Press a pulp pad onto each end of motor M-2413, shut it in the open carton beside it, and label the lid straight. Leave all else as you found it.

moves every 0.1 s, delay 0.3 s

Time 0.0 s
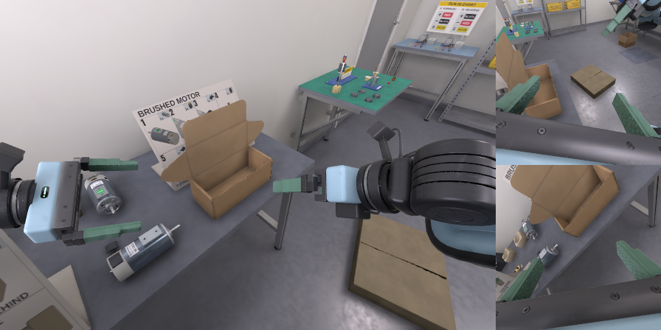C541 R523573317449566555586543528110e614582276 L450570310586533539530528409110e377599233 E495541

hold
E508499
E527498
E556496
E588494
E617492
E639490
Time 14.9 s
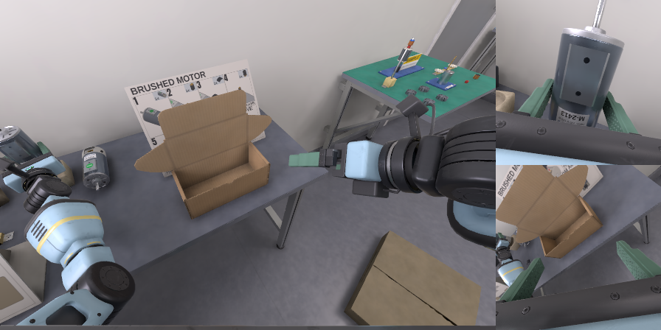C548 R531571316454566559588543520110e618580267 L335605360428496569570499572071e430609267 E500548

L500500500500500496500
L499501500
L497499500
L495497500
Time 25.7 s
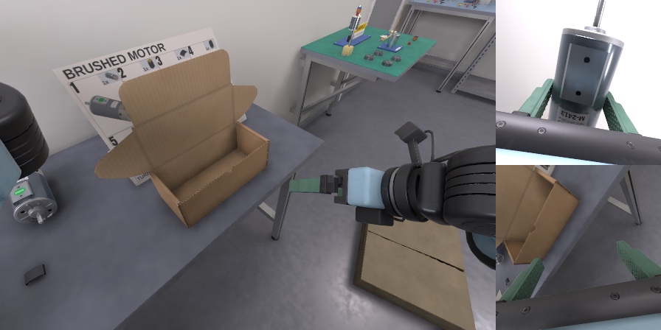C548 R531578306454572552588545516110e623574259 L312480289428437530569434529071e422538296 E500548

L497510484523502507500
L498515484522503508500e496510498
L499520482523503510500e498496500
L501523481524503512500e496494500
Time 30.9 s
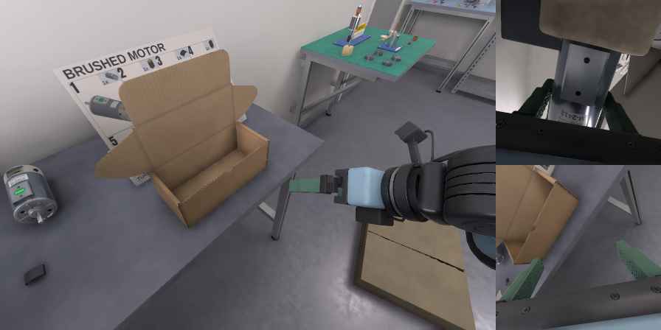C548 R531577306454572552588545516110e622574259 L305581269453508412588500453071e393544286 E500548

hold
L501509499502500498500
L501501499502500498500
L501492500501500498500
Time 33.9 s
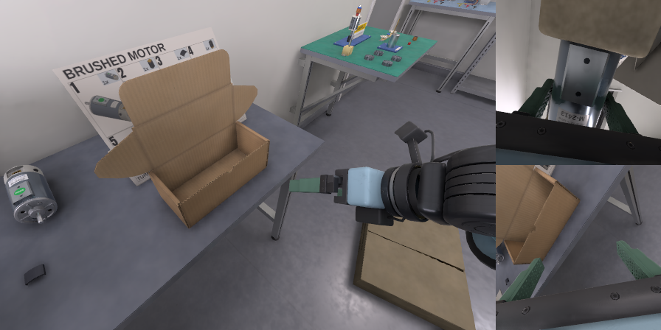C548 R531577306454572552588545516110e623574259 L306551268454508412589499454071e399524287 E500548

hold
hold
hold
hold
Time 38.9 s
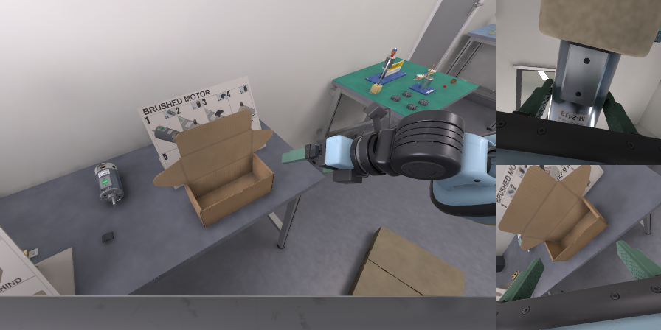C548 R531583329453572552588545516110e625570272 L306553291454508412589499454071e395537296 E500548

B513462549
B514462549
B514463548
B513464547
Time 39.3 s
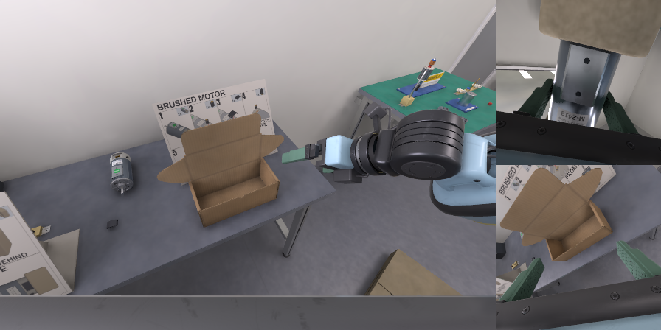C548 R531583329453572552588545516110e624570272 L306553291454508412589499454071e394537296 E500548

B512465546
L501495499 B511466544
B511468541
B511470538
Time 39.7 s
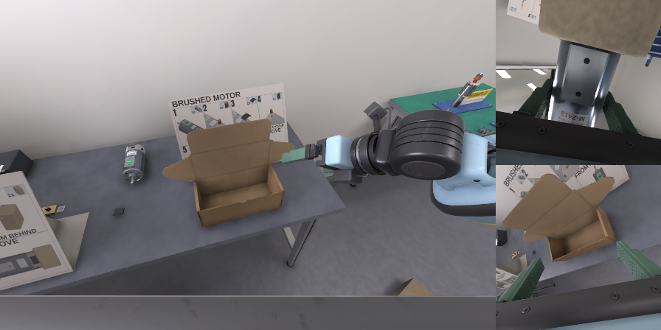C548 R531583328453572552588545516110e624570272 L306553291454508412589499454071e394537296 E500548

B510473536
B508475533
B507478529
B506481524
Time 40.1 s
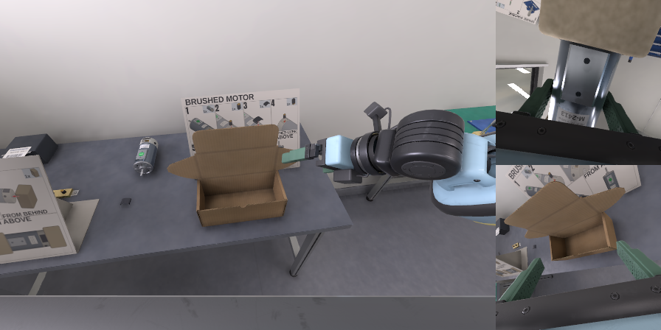C548 R531583329453572552588545516110e625570274 L306553291454508412589500454071e395537295 E500548

B505484520
B504487516
B503491512
B502495507
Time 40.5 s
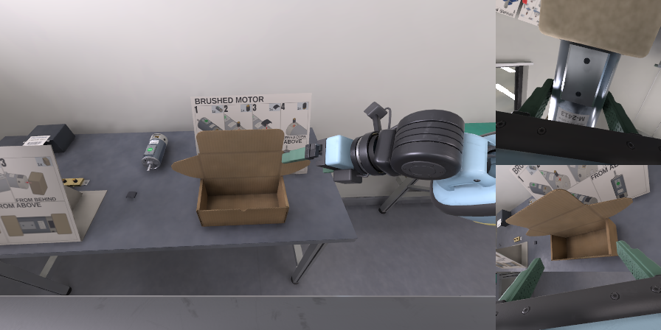C548 R531583329453572552588545516110e624570272 L306553291454508411589499454071e394537296 E500548

hold
hold
hold
hold
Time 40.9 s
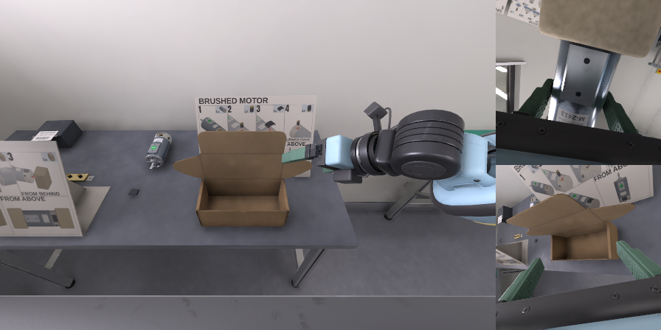C548 R531583328453572552588545516110e624570272 L306553291454508412589500454071e394537296 E500548

hold
R503502502501499501500 L512490499494499505500
R504505504503499501500 L523483500489499510500e522498512
R507507506504499501500 L534477501484498514500e530496514
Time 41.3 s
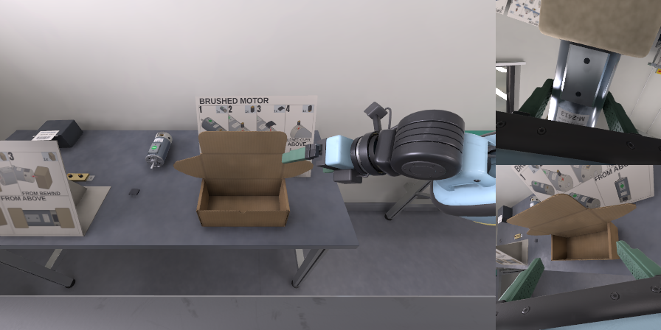C548 R531583328453572552588545516110e625570272 L306553291454508412589499454071e395537296 E500548

R508508508504498502500 L540472501482498517500e534501515
R508509509504497502500 L543472501480497519500e536512514
R507508509505497502500 L544470502479497519500e535517512
R507509508505498502500 L545471502478497519500e534520509
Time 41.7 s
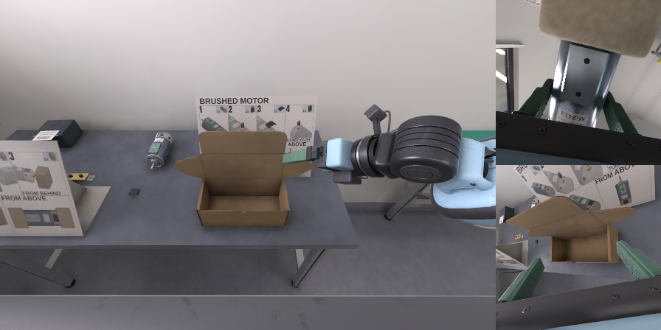C548 R532586331452569554587546520110e626571268 L316547291457485411589506455071e407538302 E500548

R507509508505498502500 L546470502478497520500e532520507
R507509509505498502500 L547470502479497520500e530523504
R507510509505498503500 L546472502479497519500e529527502
R507508509506498503500 L547472503479497519500e527525500
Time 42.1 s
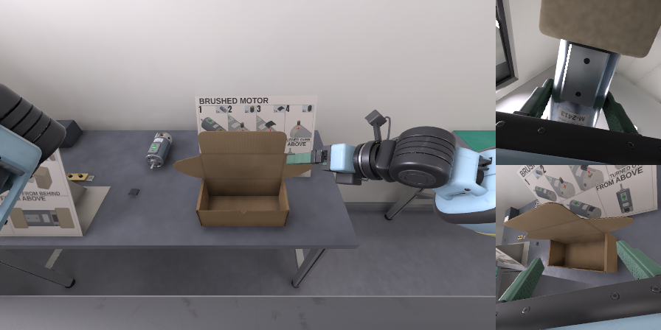C548 R535589334448564556585546526110e628572265 L332538292467453418588516455071e418544305 E500548

R508509508505498502500 L547474503479496520500e523524498
R506507506505498502500 L547476503480496521500e519523497
R506507504504498501500 L545481503481497521500e515529494
R505507502504499501500 L543488503482497521500e510543488
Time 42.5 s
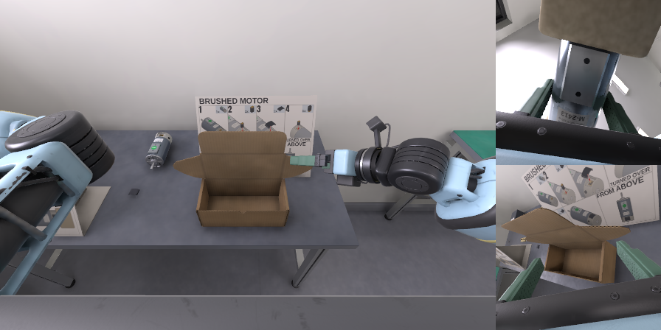C548 R537594339444558559582547532110e630573261 L352528294488423437584526452071e431554306 E500548

R505505500504499501500 L543491502483497522500e504552482
R504506499503499501500 L543494502484497523500e498555477
R504505499504500501500 L543495502484497523500e493551474
R504505498504500501500 L542496502484497522500e489544473
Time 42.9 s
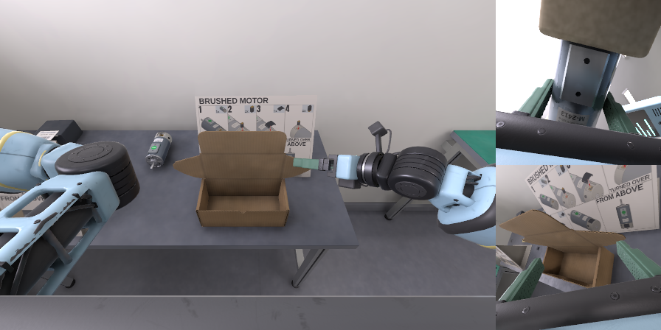C548 R540597341441552562580546538110e632574257 L374521297522409465574539445071e438575301 E500548

R504504498503499502500 L542498502484497522500e486538473
R505505499503499502500 L542498502484498522500e482535472
R504505499504500501500 L541499502485498522500e480528474
R503505498504499500500 L541503503485497522500e477525473
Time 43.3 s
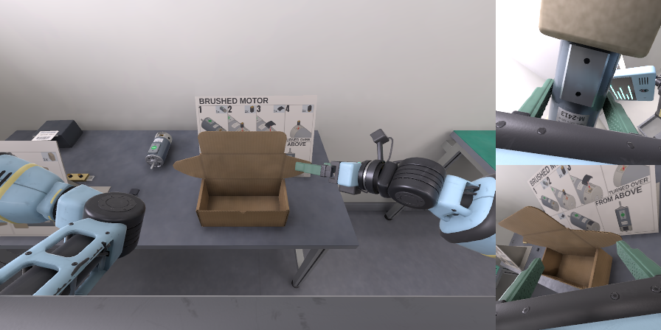C548 R541599341440548564579545541110e633574254 L393522299553416488561548437071e434595289 E500548

R503505498504499500500 L541507504485497522500e477521473
R503508497504499500500 L542515508485497522500e476521470
R503508497505498499500 L544521511486497522500e478517472
R503509496506498498500 L544528514486497523500e477516470
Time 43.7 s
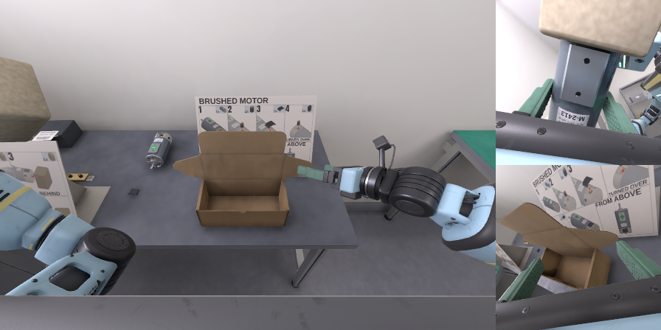C548 R542601340439544565578544544110e633575252 L408524301577436506547551428071e426604280 E500548

R502509496506498498500 L544531516487498522500e480511475
R501509495506497498500 L543533516487498522500e485508483
R501509495506497498500 L543532515486497522500e478503484
R502509495506497498500 L542531515487497522500e477499490
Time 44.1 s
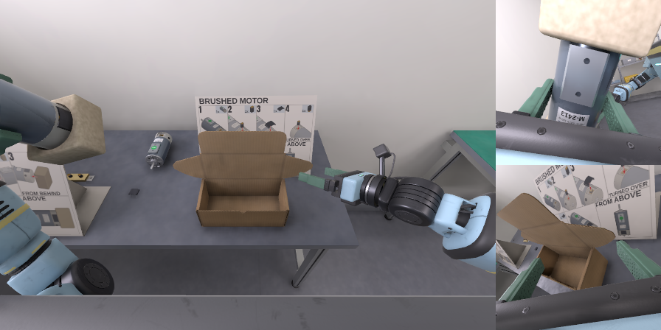C548 R543606339437540567578538550110e634577249 L430538308595476522531546417071e414612265 E500548

R501509495506497499500 L540531514487498522500
R501510495506498498500 L538531514487497521500
R501508495506498498500 L536529514489497520500
R501507494505498498500 L532528512492498518500e503493514
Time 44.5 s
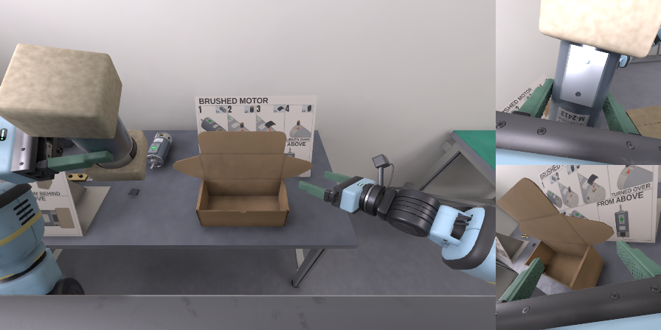C548 R544609337436536567577531556110e634578247 L447553314596511526521538410071e407612261 E500548

R501507494505498498500 L527527511494498517500e507495515
R500506493505498498500 L524525511496499516500e505495514
R500506493504498498500 L521524511497499516500e503494514
R499504493504498498500 L520522510497499515500e496489514
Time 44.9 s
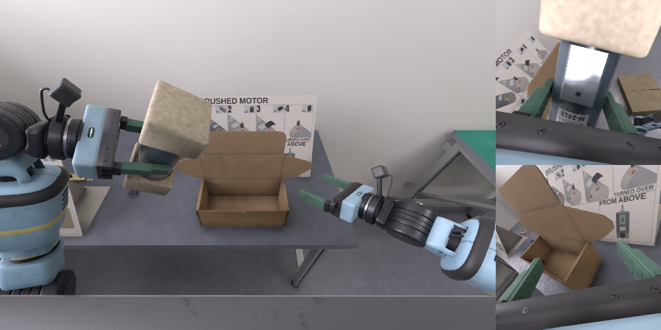C548 R544614335434532568575523561110e633581243 L465571321583551524513526404071e406607268 E500548

R500505493504498498500 L520523510497499515500e496487515
R500505493505498498500 L520523511498499515500e505489516
R500505493505498498500 L520522511498499515500e514491517
R500505493504498499500 L521522511497499515500e518492517
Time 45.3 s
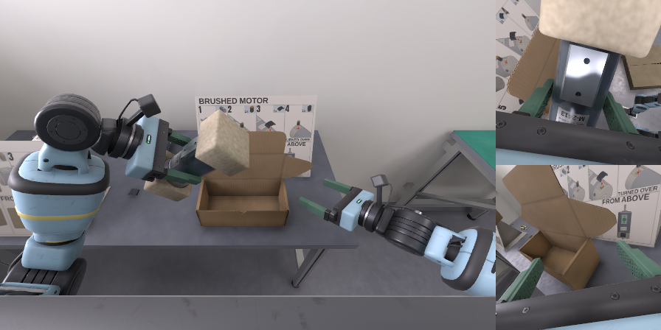C548 R544616332433530568574517565110e633582241 L474584325568570522508522403071e406604273 E500548

R500505493504498499500 L520521511497499515500e520492517
R499505493504498498500 L520521511497499515500e523492517
R499504493504498498500 L521520511497499515500e525491516
R500505493504498498500 L521520511498499515500e527490515
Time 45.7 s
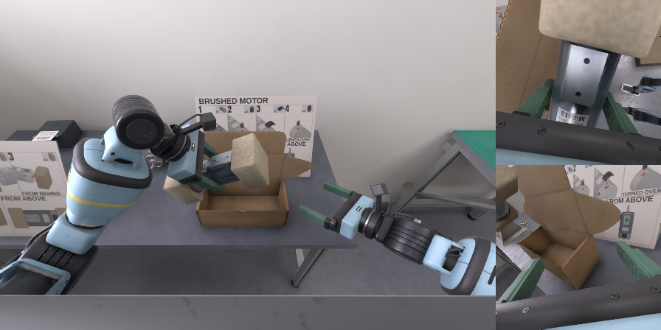C548 R544619329432527568572510568110e633585237 L483600331543588518504518402071e414599283 E500548

R500505493504499498500 L520518510498499514500e527490513
R500504494504499498500 L517514508498500512500e524491511
R500502495503499499500 L513507506498500509500e519491508
L507500504e510494504
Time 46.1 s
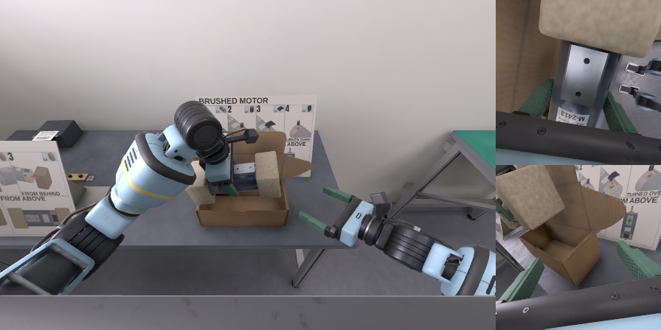C548 R543621327431526567571505571110e632586235 L491611335522596515502515401071e424595288 E500548

L503494501e501498501
Le498499500
L501492499501500499500
hold
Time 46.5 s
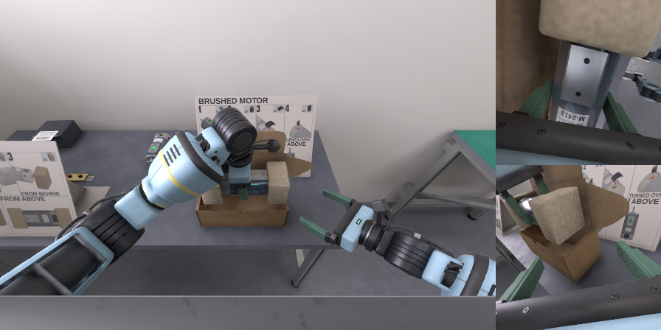C548 R543622325430524568570500572110e632587233 L496619338507599512500512401071e432592291 E500548

L500495500
L498501500501500499500
L495507501
L495515502501500500500
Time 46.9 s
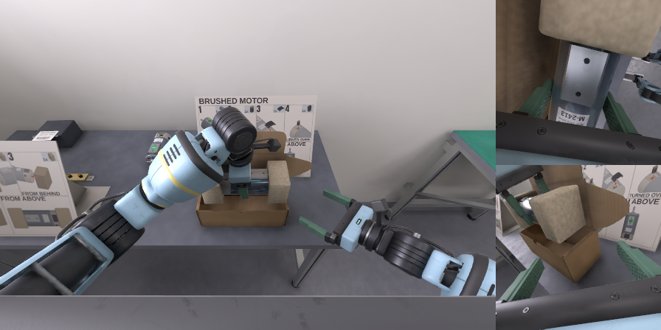C548 R543622325430524568570500572110e632587233 L496618338508599513500513401071e432592291 E500548

L496520503
L498526502e496508493
L500528502e497508493
L500528502e499508493
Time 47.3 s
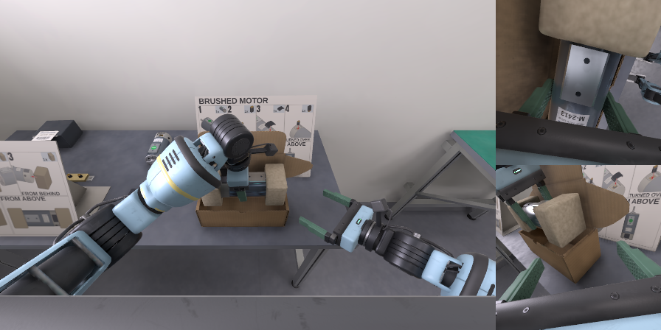C548 R543622325430524568570500572110e632587233 L495624339508599514501514401071e431594289 E500548

L500525502e500507494
L501519501e501505495
R500500499 L501513500e501503496
L501507500e500502498
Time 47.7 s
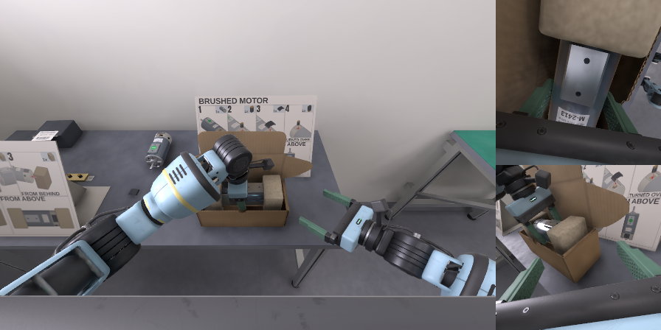C548 R543622325430524568570501572110e632587233 L494638340508599514500514401071e430599286 E500548

L500503499e499501499
Le499500500
hold
hold
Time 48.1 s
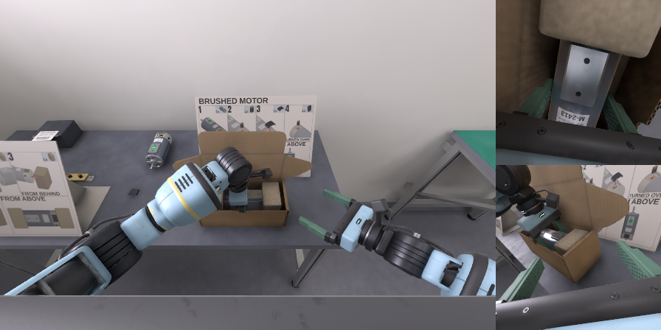C548 R543622325430524568570501572110e632587233 L494648341508599514500514401071e431601284 E500548

hold
L501500499501500500510
L501500499501500500507
L499502498
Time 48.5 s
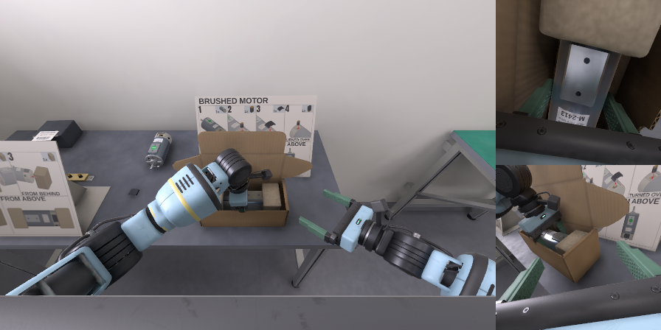C548 R543622325430524568570501572110e632587233 L494648341508599514500514401071e431601284 E500548

hold
L499500500
L498492499
L498482497
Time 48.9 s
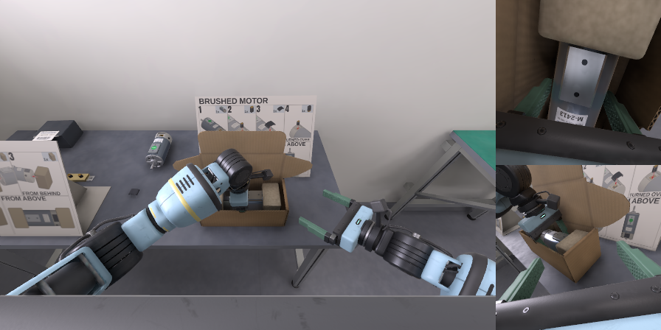C548 R543622325430524568570501572110e632587233 L495648341508599514500514401078e431601284 E500548

L497471495
L496462494e492491508
R499498501501499499500 L495454494500501500500e492488510
R498496502 L493451493500502499500e492488509
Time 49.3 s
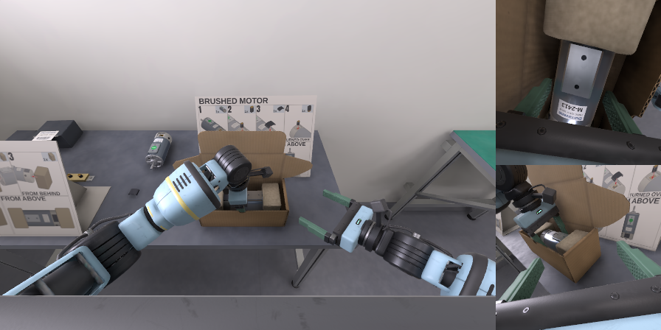C548 R543622325430524568570501572110e632587233 L494641340508599515500515401078e430600285 E500548

R496491506503496497500 L487451493501503495500e484490505
R493487510505493494500 L480455493502505492500e475493501
R491483513507492492500 L477465494502507491500
R490483513507492492500 L477474496502507490500
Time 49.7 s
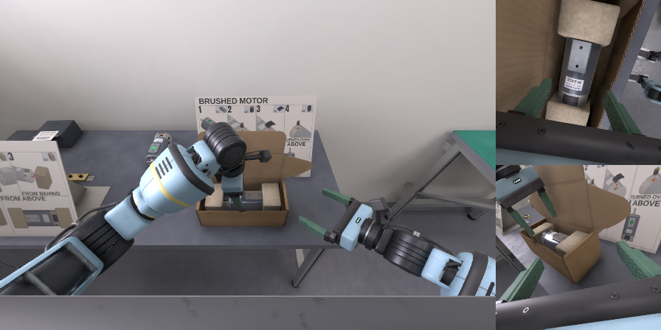C548 R542621326430524567569499573110e632587234 L491623337511598515499515401078e427596288 E500548

R492483514507492492500 L477478496502507490500e465494493
R492485514506492492500 L477480497503507490500e461490492
R492487514506491492500 L476482499504507489500
R492489514506491493500 L476485499503507489500
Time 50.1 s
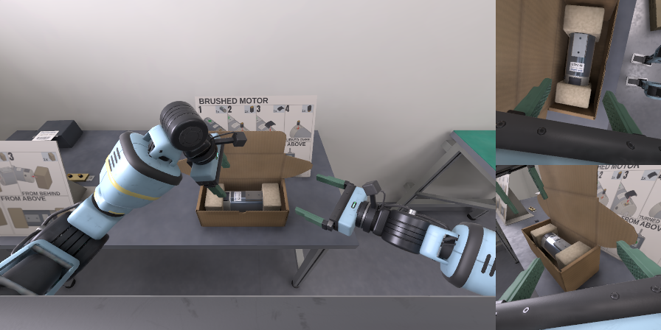C548 R538613332424526560557482580110e634575249 L480608334528595517491520402078e411594286 E500548

R492490514506490493500 L476486499503507489500
R492492516507488491500e491471531 L473487502505508488500
R493494520508486489500e487471533 L468487505507509486500
R494497521507484488472e483471533 L465488510509510486487
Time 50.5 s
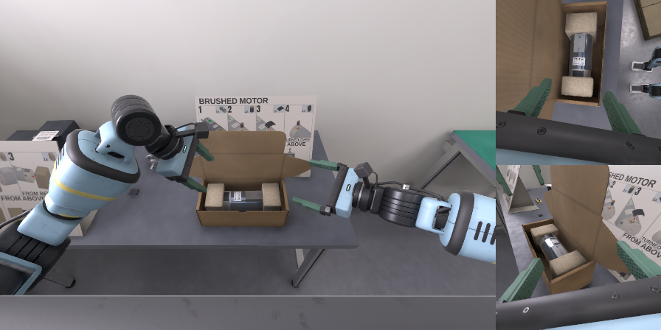C548 R535608339420530552543468585110e632563262 L470601334545588518484527405078e397593279 E500548

R498496523508482488500e481471531 L466489517510511487500
R502492522509480487460e480471528 L473490523510512489479
R505488519508479486463 L483492528509513492500
R505481515508480487500 L496490529509514494500
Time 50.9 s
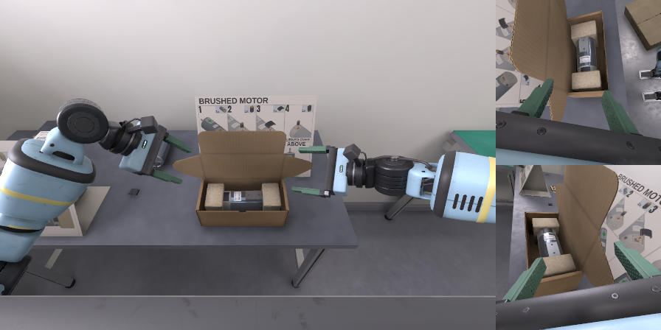C548 R533606348415539536515452587089e626551276 L455595338565574519477543412065e387593270 E500548

R503476511508480487500 L508492527506513495500
R500473507507482488500 L516493523504511496500
R498475505506486490500 L517494518503509497500
R498482503504490493500 L513496511502507499500
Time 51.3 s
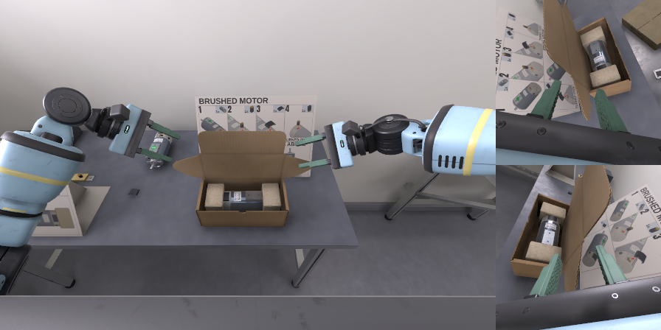C548 R535598354417553515478443579052e617539285 L452592350576564513466555424052e391590277 E500548

R498491501 L507498505
L502499501500500500500
L500500500
hold
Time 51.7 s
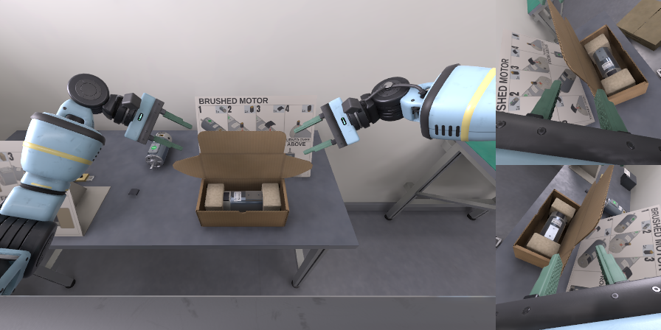C548 R534590356421561507460442571052e613533288 L458590356578562506460558429052e397587283 E500548

R496498501 L503505500
R488496502500501500500 L510517500
R481495501e490491506 L517525500500501500500
R477496498 L521526501
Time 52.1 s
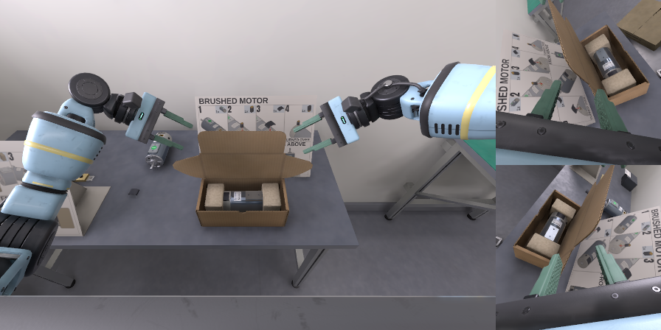C548 R533589356421561507460442571052e612532288 L458591356578562507460558429052e398587284 E500548

R477498492 L522523502
R481500484 L520517502
R488504475 L513511501
R495509467 L506505500
